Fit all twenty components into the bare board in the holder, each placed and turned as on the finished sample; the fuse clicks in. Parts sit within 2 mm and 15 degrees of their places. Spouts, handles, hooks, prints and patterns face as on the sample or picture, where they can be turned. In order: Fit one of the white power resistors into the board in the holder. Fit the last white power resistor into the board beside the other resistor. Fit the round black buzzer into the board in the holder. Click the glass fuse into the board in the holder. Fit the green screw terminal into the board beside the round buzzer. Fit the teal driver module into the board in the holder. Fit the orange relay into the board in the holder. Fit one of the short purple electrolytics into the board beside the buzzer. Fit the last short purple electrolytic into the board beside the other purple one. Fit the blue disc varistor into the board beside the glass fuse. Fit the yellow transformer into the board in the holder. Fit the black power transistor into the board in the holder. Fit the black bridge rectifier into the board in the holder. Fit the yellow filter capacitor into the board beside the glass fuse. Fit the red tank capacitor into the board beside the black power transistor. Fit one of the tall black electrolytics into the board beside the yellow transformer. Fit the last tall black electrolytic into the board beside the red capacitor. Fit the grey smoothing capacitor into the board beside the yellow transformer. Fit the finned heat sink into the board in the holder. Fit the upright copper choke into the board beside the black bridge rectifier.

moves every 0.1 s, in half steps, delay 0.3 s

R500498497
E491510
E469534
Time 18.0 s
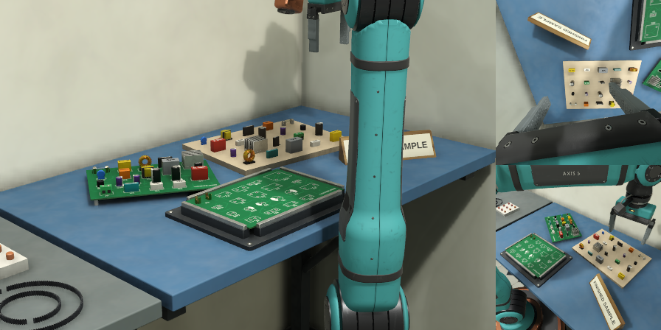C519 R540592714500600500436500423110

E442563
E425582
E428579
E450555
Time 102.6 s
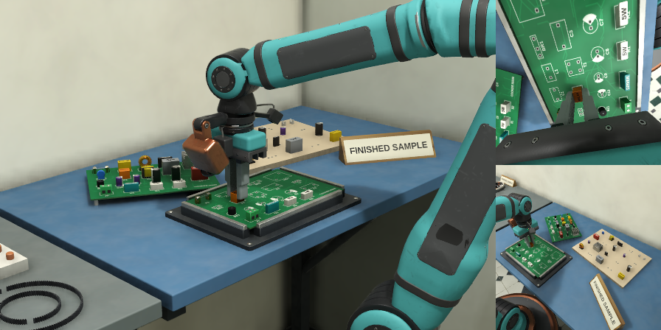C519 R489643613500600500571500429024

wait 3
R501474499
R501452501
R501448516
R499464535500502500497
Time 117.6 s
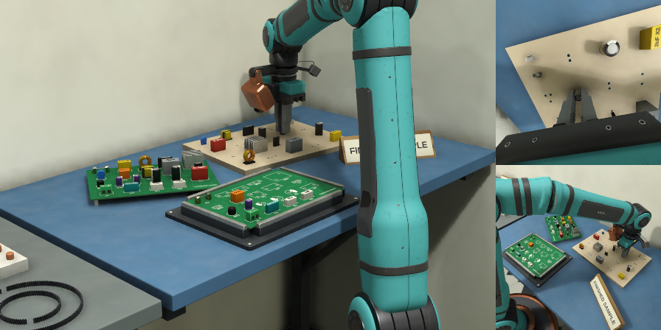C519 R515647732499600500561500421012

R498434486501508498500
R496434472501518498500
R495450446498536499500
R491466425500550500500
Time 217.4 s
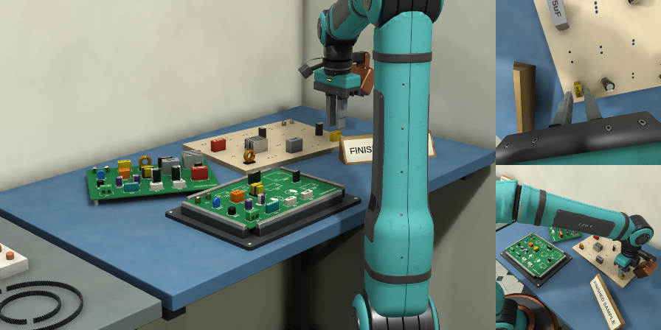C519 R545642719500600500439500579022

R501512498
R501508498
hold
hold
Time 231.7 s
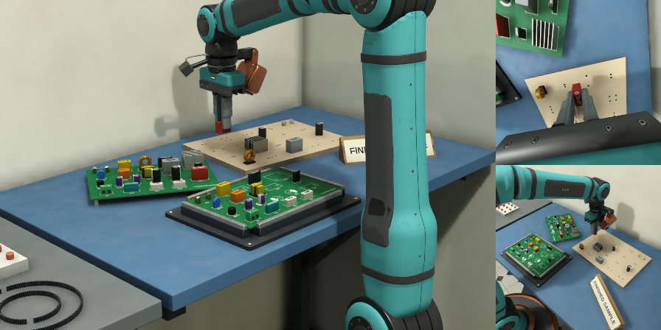C519 R482632694500600500438500578015

R587498369500492500500
R587498369
R586498371498494499500
R585500370498494499500
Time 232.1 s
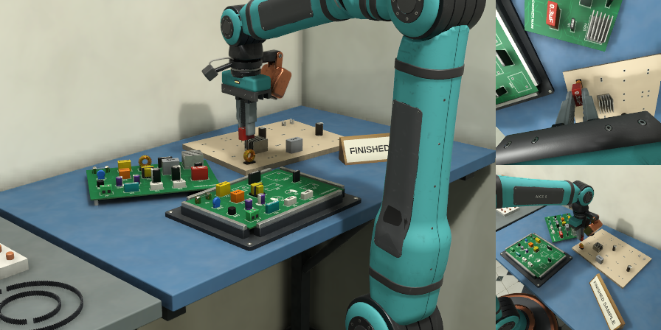C519 R497631672500600500435500576015

R586502370499492499500
R584504376500492500500
R577506385
R560508408500496500500
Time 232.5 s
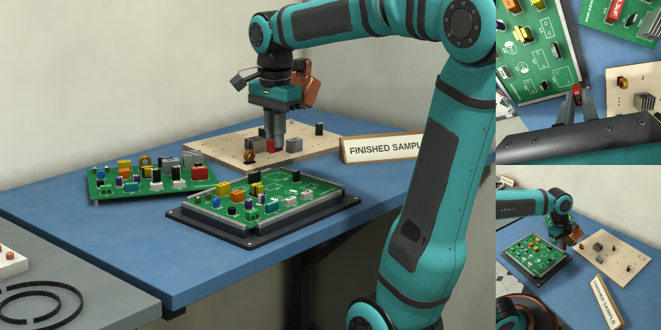C519 R511631650500600500432500573015

R544510434499496499500
R525506463
hold
hold
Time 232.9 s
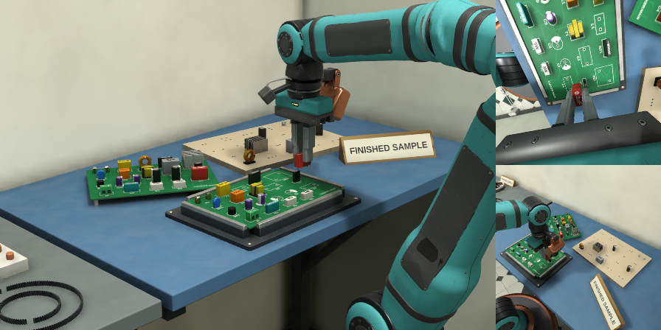C519 R522633633500600501430499571015

hold
hold
R500510500
R501522501
R501528501
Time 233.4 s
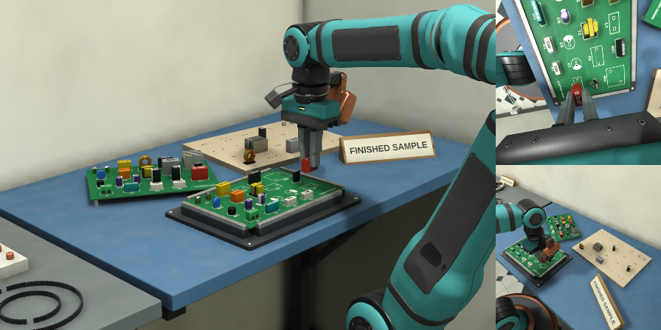C519 R524633631501600500429500570015

R500528500
R500524500
R501520499
R501516499
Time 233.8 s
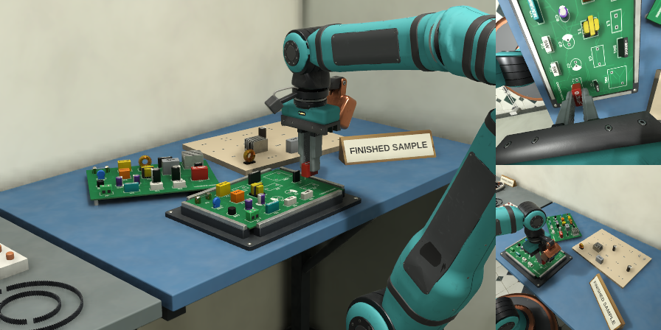C519 R524637631501600500429500570015

R501512499
R500510500
R500508500
hold
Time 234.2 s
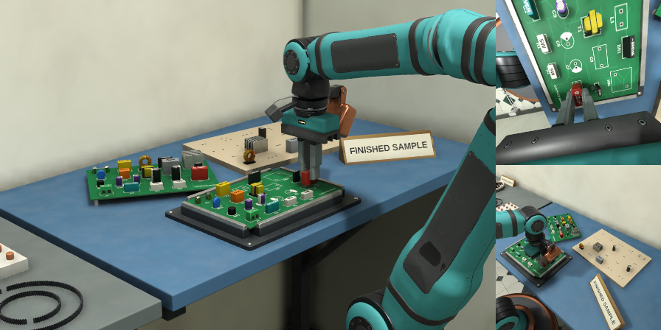C519 R524641631501600500429500570015

hold
hold
R501500501500500500510
R501500501500500500507
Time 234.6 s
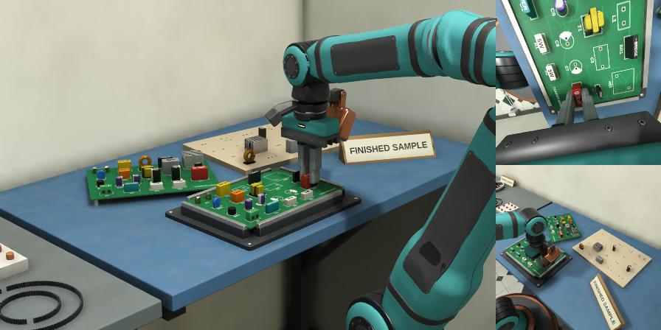C519 R524642631500600500429500570015

hold
hold
hold
hold
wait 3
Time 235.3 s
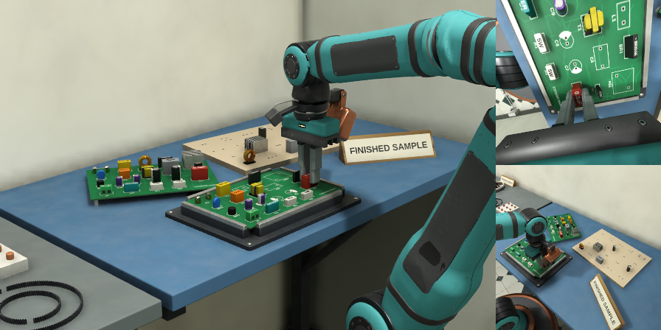C519 R524642631500600500429500570022

hold
R500474500
R501452501
R503450517
R506464540500502500504
R510480575499504501500
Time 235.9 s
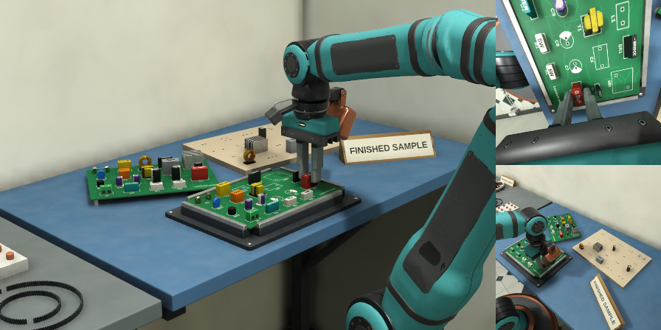C519 R524639631500600500429500570022

R513488606
R518494633500506500500
R519496647
R521498654501506499500
